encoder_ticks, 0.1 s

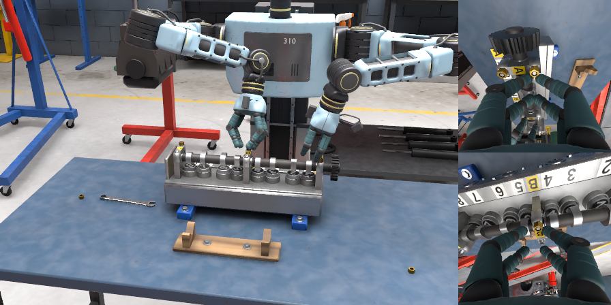R joints 109 24 -107 138 75 -85 35, 338 -63 991, 40 -7 -91, 18 98 1, 21, tips 18 -18 131, 19 19 132, -19 16 131, -19 -17 131. L joints 97 59 -100 129 -82 69 64, 368 114 989, -2 -30 -95, 100 -6 0, 3, tips 19 9 129, 19 -11 131, -19 -7 129, -19 6 128. Torso joints 722. Base. Camera 1542 129 1516, -89 -18 -41, -19 98 -1
3289,2322,833,3616,2897,1083,2450,21,18,-18,131,19,19,132,-19,16,131,-19,-17,131,3152,2723,915,3512,1117,2832,2771,3,19,9,129,19,-11,131,-19,-7,129,-19,6,128,722,0,0,2048

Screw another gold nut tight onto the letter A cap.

3305,2431,790,3673,2820,1239,2085,20,19,-18,131,19,18,131,-19,18,131,-19,-18,131,3138,2666,926,3421,1220,2936,2292,0,19,4,127,19,1,126,-19,-1,126,-19,0,126,722,0,0,2048
